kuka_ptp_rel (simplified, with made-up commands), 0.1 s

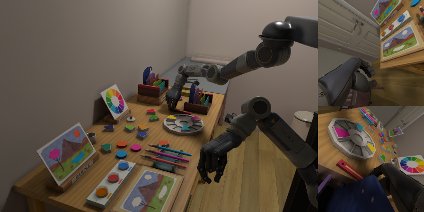R joints 66 62 23 14 13 -91 -127, 362 -643 16, 8 -7 -99, 65 76 0, 13, tips 15 33 124, 23 61 125, 7 61 125, -9 40 60, -21 39 54. L joints -6 11 -28 118 -34 -97 14, 431 138 154, 9 38 -92, -100 0 -10, 12, tips 15 -33 125, 23 -60 126, 6 -61 125, -10 -40 66, -22 -39 60. Torso joints 619. Base. Camera 693 654 621, -17 -90 -41, -99 17 4

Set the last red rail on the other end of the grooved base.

R: PTP_REL {A1 -0.56, A2 -0.78, A3 0.18, A4 2.82, A5 0.17, A6 -1.60, A7 1.05}
R: GRIP(0.5)
R: SET_ring({ring_x 0.0, ring_y 0.9, ring_z -1.6})
R: SET_little({little_x -0.4, little_y 1.0, little_z -1.1})
L: GRIP(12.5)
